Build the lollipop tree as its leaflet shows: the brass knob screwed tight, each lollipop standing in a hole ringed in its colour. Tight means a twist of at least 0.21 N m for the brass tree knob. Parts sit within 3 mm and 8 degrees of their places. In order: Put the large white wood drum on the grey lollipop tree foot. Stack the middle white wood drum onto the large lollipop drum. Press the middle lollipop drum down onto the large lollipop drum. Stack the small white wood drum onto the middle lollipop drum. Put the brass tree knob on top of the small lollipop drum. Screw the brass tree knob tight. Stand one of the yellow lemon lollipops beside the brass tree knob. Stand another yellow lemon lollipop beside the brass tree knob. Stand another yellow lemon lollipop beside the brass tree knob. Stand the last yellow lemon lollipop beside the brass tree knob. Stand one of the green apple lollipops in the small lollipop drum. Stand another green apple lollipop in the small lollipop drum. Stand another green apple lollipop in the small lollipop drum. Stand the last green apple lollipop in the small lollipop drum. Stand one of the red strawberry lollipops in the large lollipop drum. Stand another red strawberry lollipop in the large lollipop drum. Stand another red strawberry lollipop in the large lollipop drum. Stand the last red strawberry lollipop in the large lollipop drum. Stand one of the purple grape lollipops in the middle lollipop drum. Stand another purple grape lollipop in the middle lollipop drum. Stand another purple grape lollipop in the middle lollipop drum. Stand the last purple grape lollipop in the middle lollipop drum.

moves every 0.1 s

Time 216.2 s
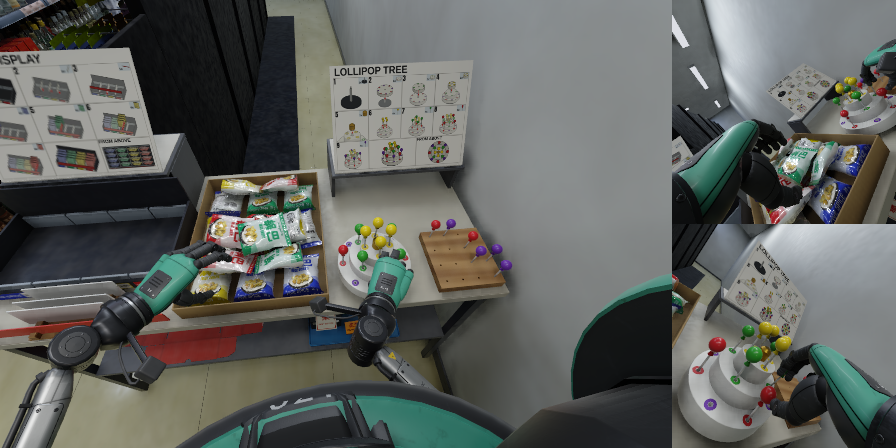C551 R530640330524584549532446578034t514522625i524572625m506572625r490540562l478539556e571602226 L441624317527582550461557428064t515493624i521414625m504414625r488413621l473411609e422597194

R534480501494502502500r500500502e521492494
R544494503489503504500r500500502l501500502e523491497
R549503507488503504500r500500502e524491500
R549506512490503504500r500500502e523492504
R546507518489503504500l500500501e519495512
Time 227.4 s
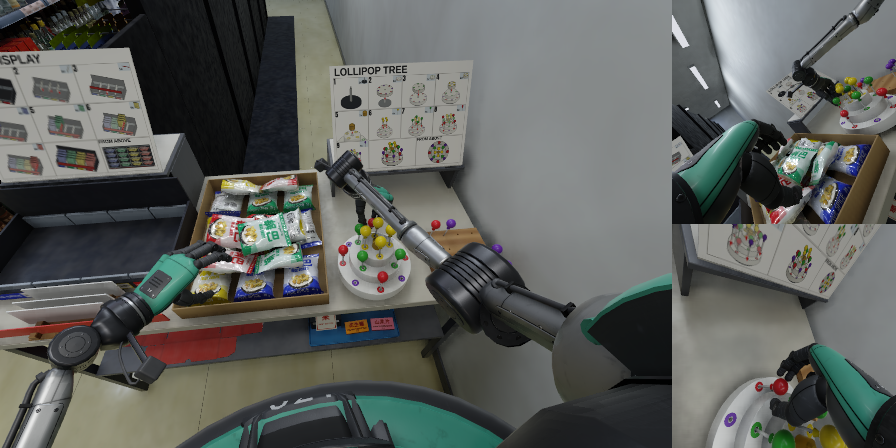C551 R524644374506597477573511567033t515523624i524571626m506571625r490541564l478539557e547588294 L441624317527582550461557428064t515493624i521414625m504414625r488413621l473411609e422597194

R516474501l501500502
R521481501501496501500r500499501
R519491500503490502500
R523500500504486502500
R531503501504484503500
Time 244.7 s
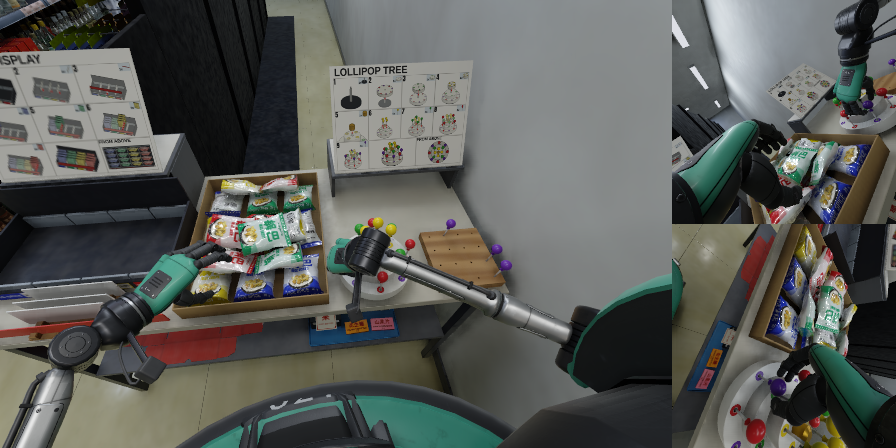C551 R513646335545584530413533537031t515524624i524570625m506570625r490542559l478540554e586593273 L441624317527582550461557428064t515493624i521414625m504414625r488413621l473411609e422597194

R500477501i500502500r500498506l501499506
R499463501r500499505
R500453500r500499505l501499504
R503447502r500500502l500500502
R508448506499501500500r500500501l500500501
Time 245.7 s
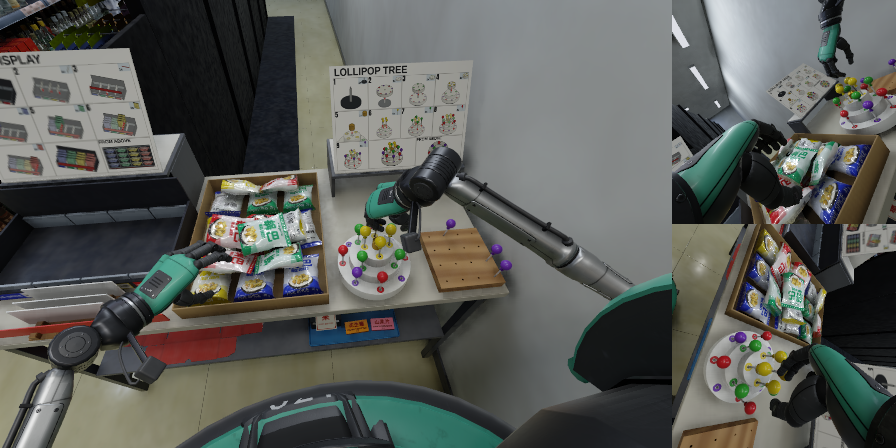C551 R534619348538590522413527541034t515522624i524571625m507572625r490540566l479539559e599581277 L441624317527582550461557428064t515493624i521414625m504414625r488413621l473411609e422597194

R549511530496505506500
R548510530497505507500
R548510529497505507500
R549510529497505506500
R549511529496505506500
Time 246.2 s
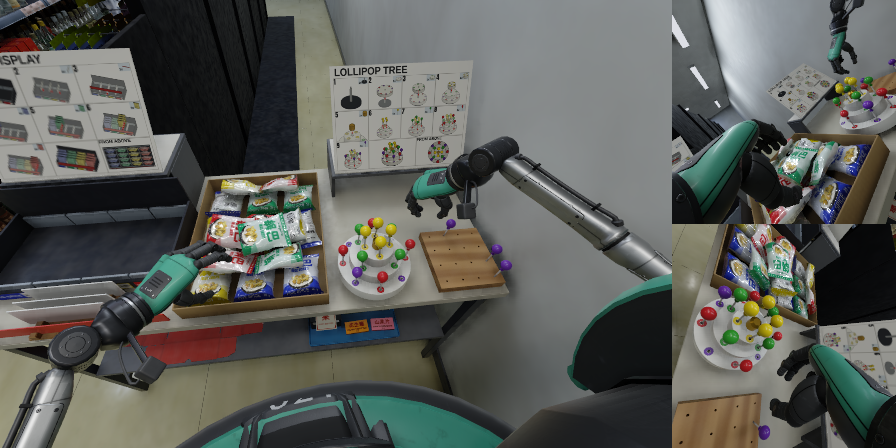C551 R559625363528595513414519547034t515522624i524571625m507572625r490540566l479539559e607575274 L441624317527582550461557428064t515493624i521414625m504414625r488413621l473411609e422597194

R547510529497505506500
R544510528497505506500
R539511524497504506500
R534515520497504506500
R526526516
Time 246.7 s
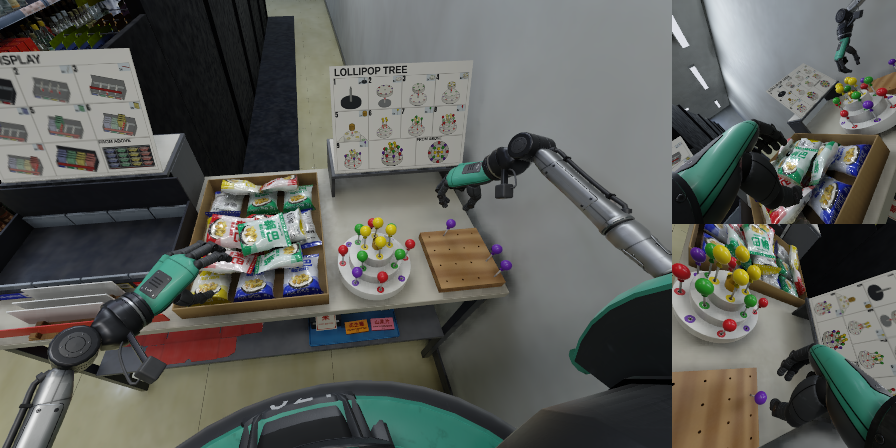C551 R580632376518598505416512553034t515522624i524571625m507572625r490540566l479539559e603575280 L441624317527582550461557428064t515493624i521414625m504414625r488413621l473411609e422597194

R518536511
R509535505
R503527501
R500516500
hold
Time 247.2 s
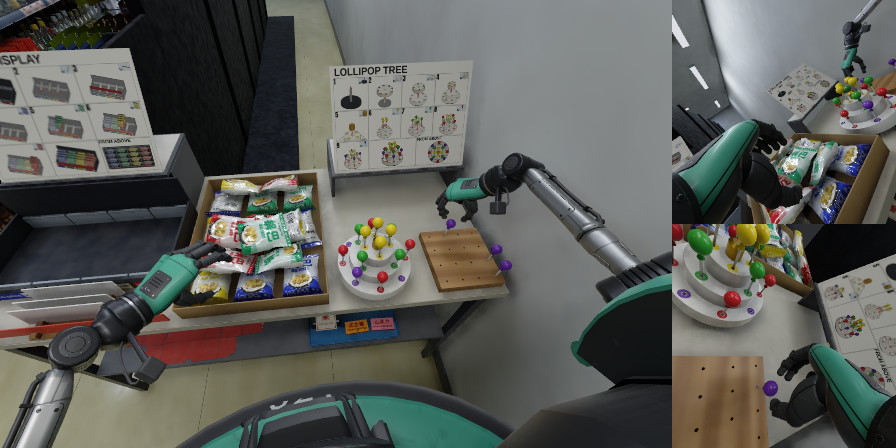C551 R583646378518598505416512553034t515522624i524571625m507572625r490540566l479539559e597578284 L441624317527582550461557428064t515493624i521414625m504414625r488413621l473411609e422597194

R500501500
hold
hold
hold
R500507500
R501515500
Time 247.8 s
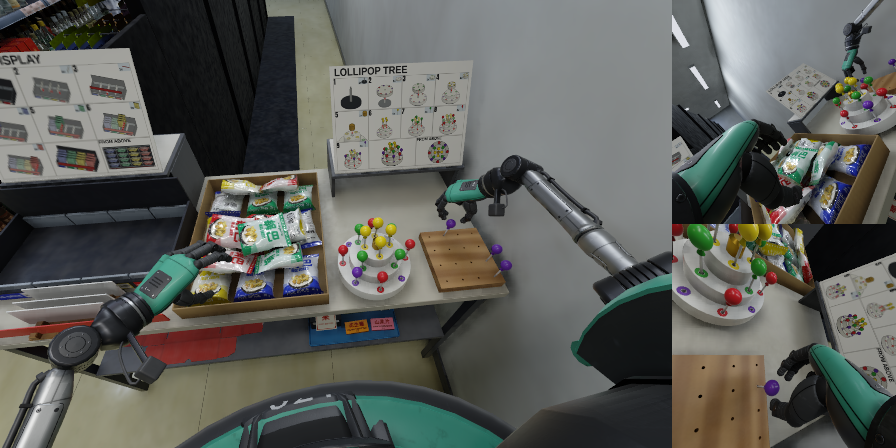C551 R584648378518598505416513553034t515522624i524571625m507572625r490540566l479539559e596579284 L441624317527582550461557428064t515493624i521414625m504414625r488413621l473411609e422597194

R500516500
R500512501t500502500i500498500m500498500
R500507501t500507500i500493500m500492500
R500503500t500511500i500489500m500488500
R500501499t500505500i500495500m500496500
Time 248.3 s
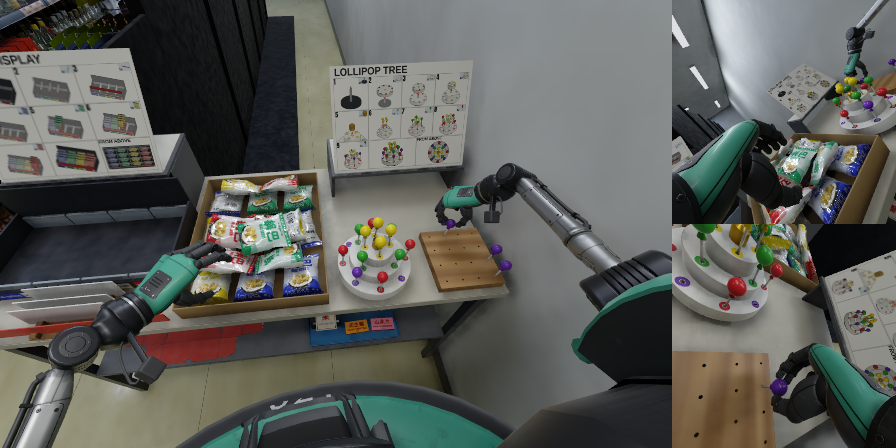C551 R584653378518598505416513553021t515528624i524564626m507563626r490540566l479539559e593580285 L441624317527582550461557428064t515493624i521414625m504414625r488413621l473411609e422597194

Rt501503499m500500499
Rt501509497i499498499m499499498r500500497l500500497
Rt502513496i499496498m499495498l501500497
R500498501t501509498m500496499r500500497
R500488500t501507499i499495499m500496499r500500497l501501498
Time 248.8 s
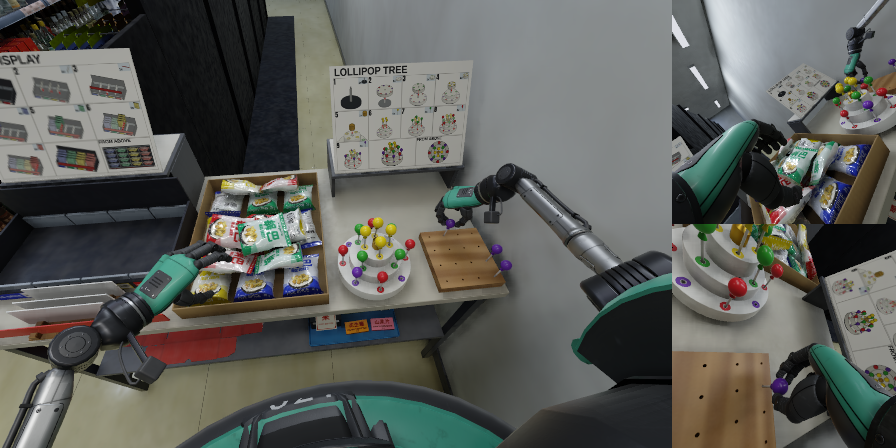C551 R584652378518598505416513553019t515530623i524566625m506564625r490540563l479539556e593580285 L441624317527582550461557428064t515493624i521414625m504414625r488413621l473411609e422597194

R499478500500501500500l501501498
R494473498500502500500r500500497l500500498
R485474496500504500500t501509498i500494499m500496499r500500497l500500498
R471482492499508500500
R458491490499513501500t501510497i499493498m500495498r500501497l500501498
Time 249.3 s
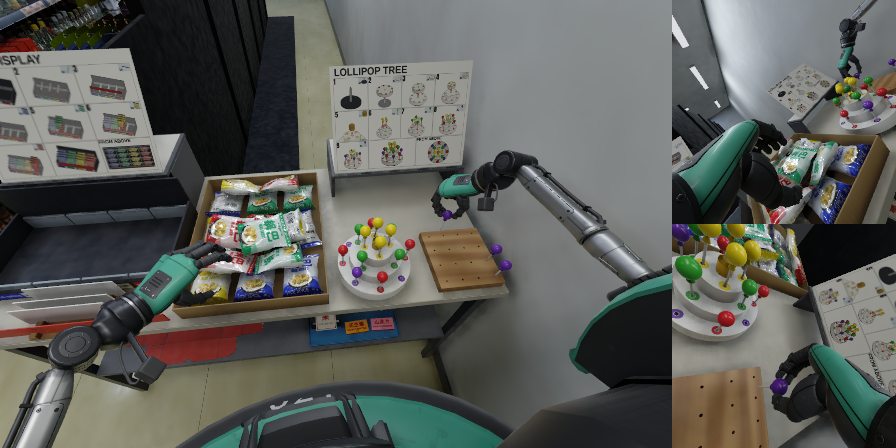C551 R575641376519598503421513560019t515530624i524565626m506564625r490540559l479540553e599578281 L441624317527582550461557428064t515493624i521414625m504414625r488413621l473411609e422597194

R450495488500515501500t501512497i499493498m500494498l500501498
R447494487500515500500t501513497i499492498
R448494487500515500500r500501499l500501499
R453494488500514501500t501513496
R465497491500510501500r499502499
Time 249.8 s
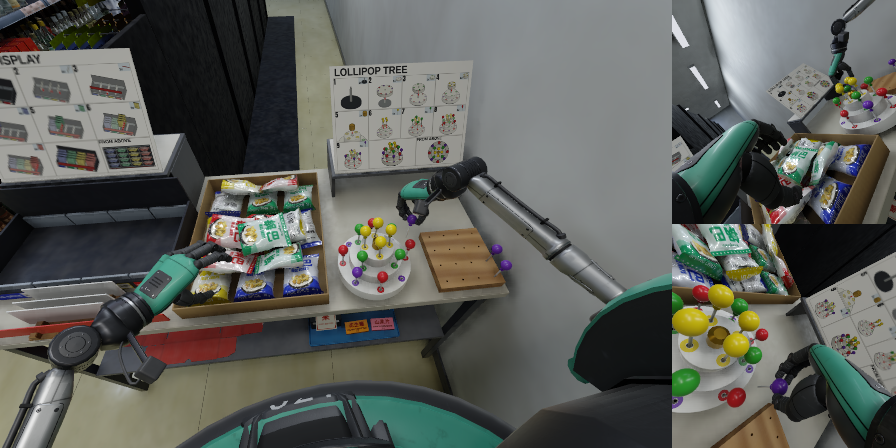C551 R549638369518598499439512578018t514530624i524564626m506563625r490542556l478542551e596584277 L441624317527582550461557428064t515493624i521414625m504414625r488413621l473411609e422597194

R478500494500507500500
R489501498
R496501499
hold
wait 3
R500500500
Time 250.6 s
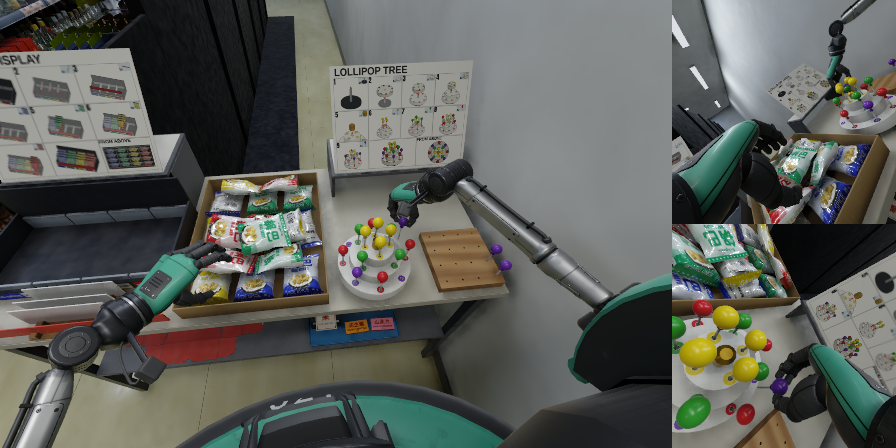C551 R545638368518598498443512581018t514530624i524564626m506564625r490543556l478542551e593586277 L441624317527582550461557428064t515493624i521414625m504414625r488413621l473411609e422597194

R498501500
R496501501
R494501501
R494501501
R494502501t503512497i498492497
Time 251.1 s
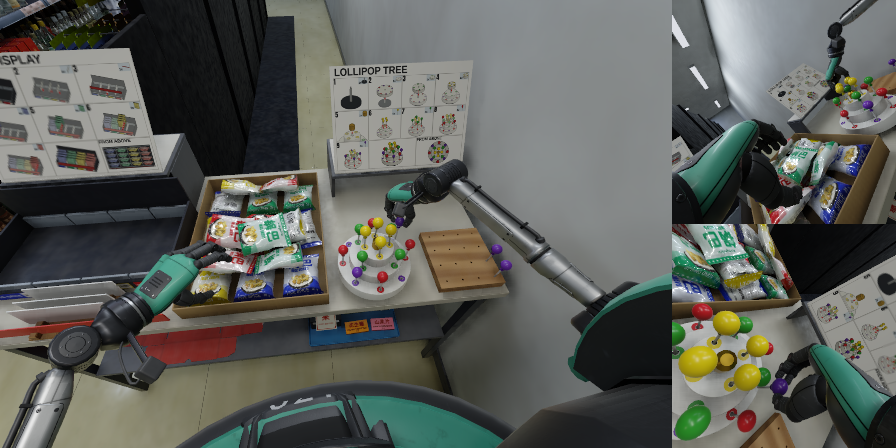C551 R543639368518598498443512581018t514530624i524564626m506563625r490543556l478542551e591587278 L441624317527582550461557428064t515493624i521414625m504414625r488413621l473411609e422597194

R494502501
R495503501501500499500
R496503500
R498503500
R499503500
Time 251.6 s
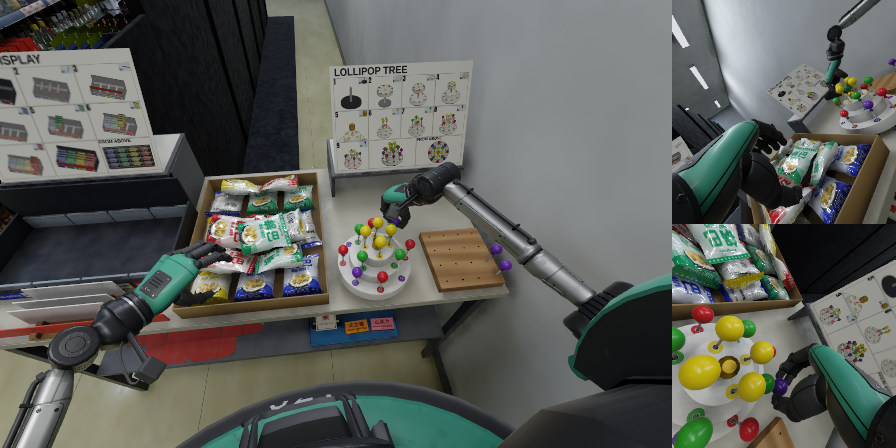C551 R541641369519598499443512581019t515530624i524564625m506563625r490543556l478542551e590588278 L441624317527582550461557428064t515493624i521414625m504414625r488413621l473411609e422597194

R500503500
R500502500
R500502500
R499502500
R499503500
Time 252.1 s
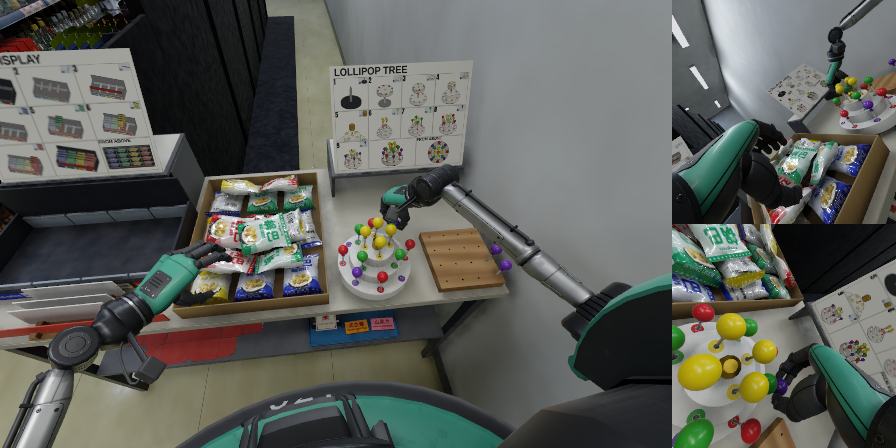C551 R541642369519598499443512581019t515530624i524564625m506563625r490543556l478542551e589588278 L441624317527582550461557428064t515493624i521414625m504414625r488413621l473411609e422597194

R500504500
R500505500t501513496
R500506500
R500506500
R501506500t501512497i499493498m500496499
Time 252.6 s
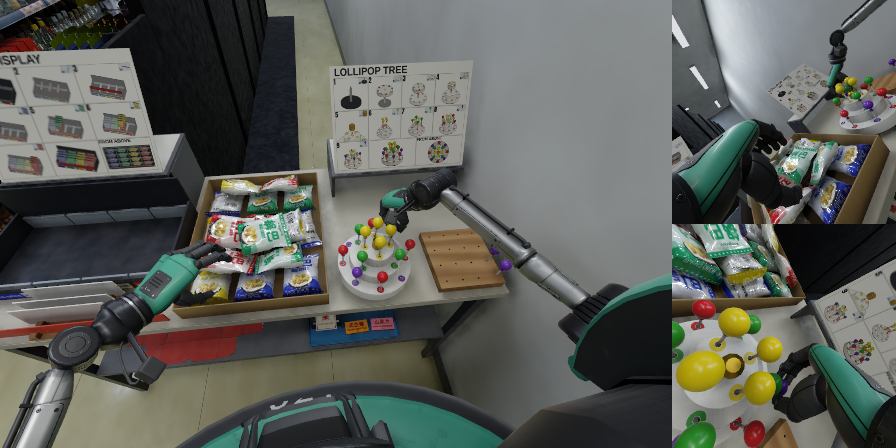C551 R541645369519598499443512581019t515530624i524564625m506563625r490543556l478542551e588589278 L441624317527582550461557428064t515493624i521414625m504414625r488413621l473411609e422597194

R500504500t501505499i499497499m500498499
R500503500t500499500i500501500m500500499
Ri500501500m500501500
Rt500498500i500502500m500502500
Rt500498500i500502500m500502500
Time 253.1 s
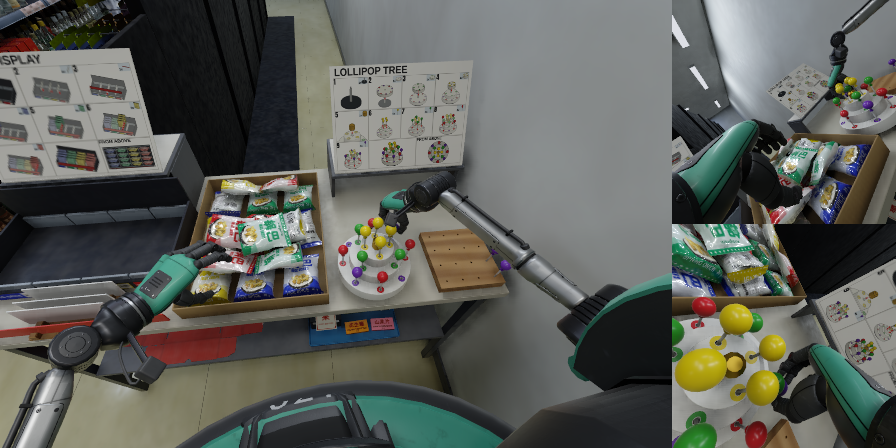C551 R541646369519598499443512581023t515528624i524567625m506565625r490543556l478542551e588589278 L441624317527582550461557428064t515493624i521414625m504414625r488413621l473411609e422597194

Rt500496500i500504500m500504500
Rt500496500i500504500m500505500r500500503l501498502
Rr500499504l500499503
Ri500501500r500498507l501498506
R501492499t501498500i500501500m500502500r500499504
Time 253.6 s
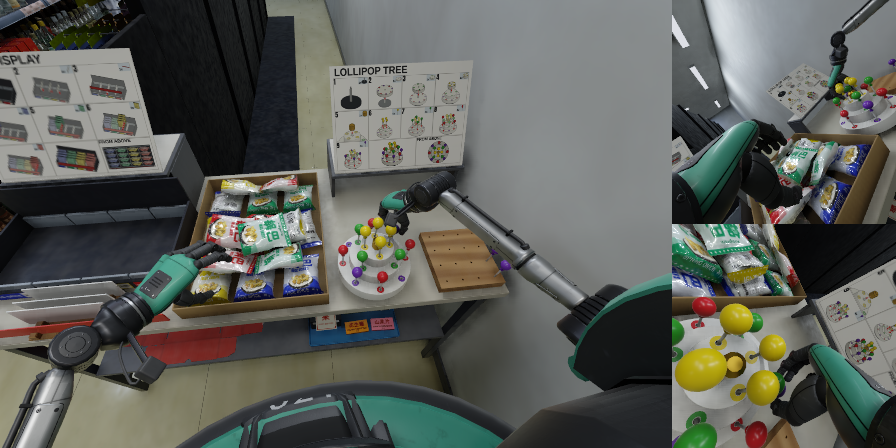C551 R541646369519598499443512581032t515524624i524571625m506570625r490541562l478540556e588589278 L441624317527582550461557428064t515493624i521414625m504414625r488413621l473411609e422597194

R502482499r500501503l500500503
R508479499500503499500t500498500i500501500r500500502l500500502
R515485498500507498500r500500502
R522493496501511496500
R528499494502515494500r500499501l501500501
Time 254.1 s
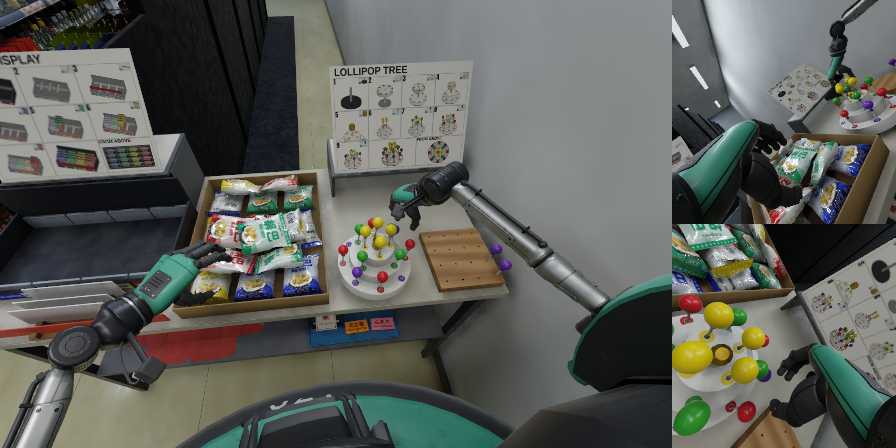C551 R548639367522597498453513587035t515522624i524572625m507572625r490541565l478539559e592587276 L441624317527582550461557428064t515493624i521414625m504414625r488413621l473411609e422597194

R532501494502517493500r500499501
R535502493502517493500
R536503493502518493500r500500501
R536503493502518493500r500500501
R536503494503518493500
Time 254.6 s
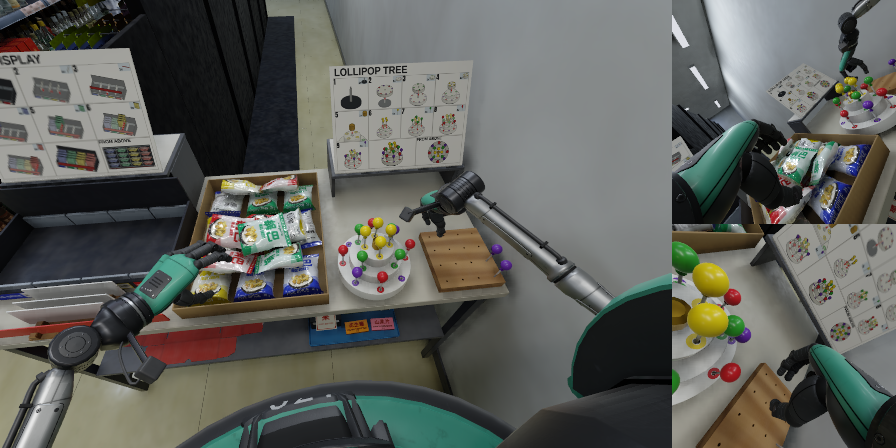C551 R567640364532594492485513598035t515522624i524572625m507572625r490540566l479539559e597587270 L441624317527582550461557428064t515493624i521414625m504414625r488413621l473411609e422597194

R536503494503517493500
R536503493502517493500
R536503493502518493500
R536502494502518493500
R536503494502518493500
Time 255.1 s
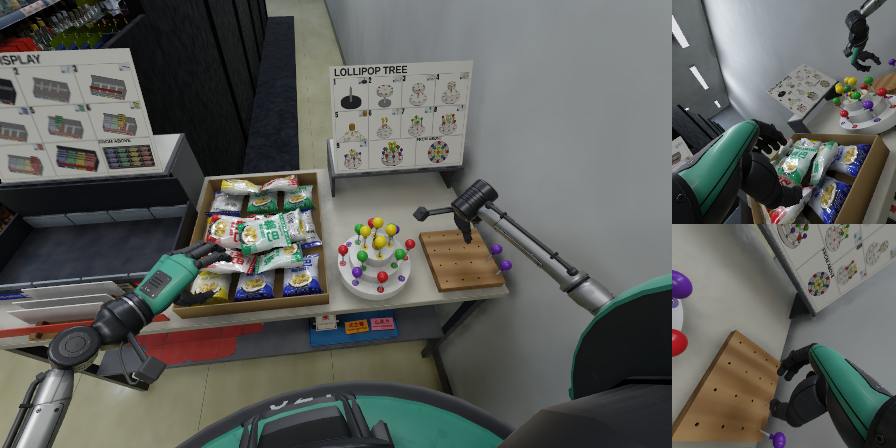C551 R586642360539591485519508598035t515522624i524572625m507572625r490540566l479539559e599587266 L441624317527582550461557428064t515493624i521414625m504414625r488413621l473411609e422597194

R536503494502517493500
R536503494502517493500
R535502494502518492500
R533502494502518493500
R525505496502513495500
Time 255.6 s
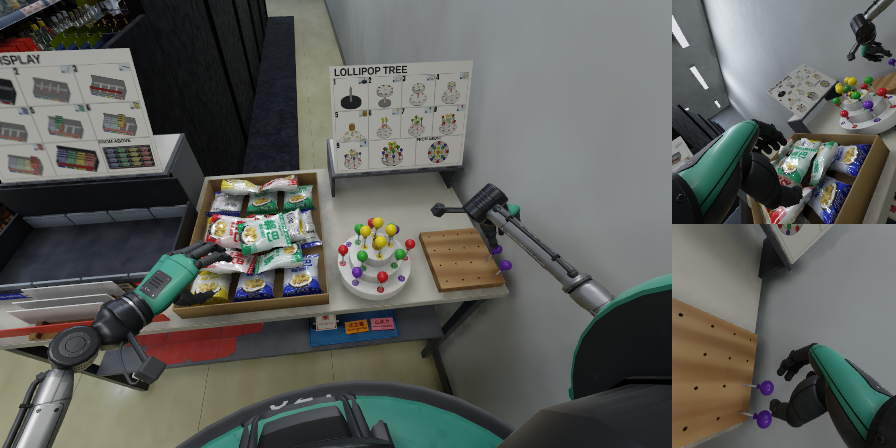C551 R605643356543587475549501587035t515522624i524572625m507572625r490540566l479539559e598588266 L441624317527582550461557428064t515493624i521414625m504414625r488413621l473411609e422597194

R516509497501507497500
R507508498
R503504499
R500501500500500499500
hold
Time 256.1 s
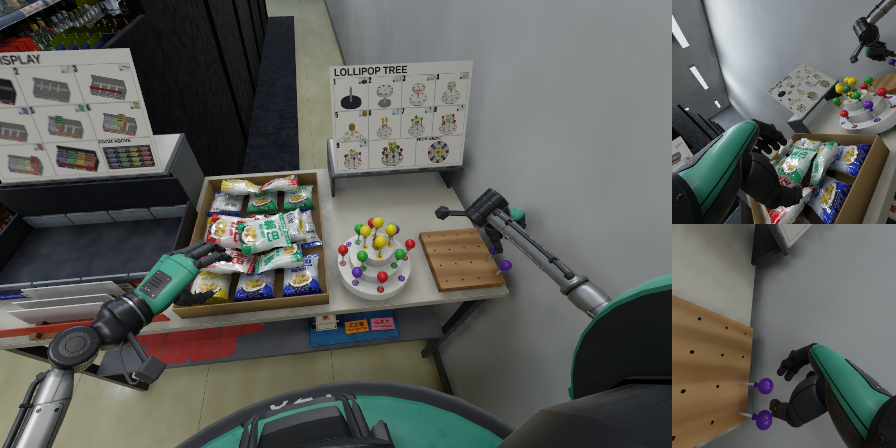C551 R608646356544586474553499585035t515522624i524572625m507572625r490540566l479539559e597588266 L441624317527582550461557428064t515493624i521414625m504414625r488413621l473411609e422597194

hold
R500509500
R500516501
R500517501
R500512500t500502500i500498500m500498500
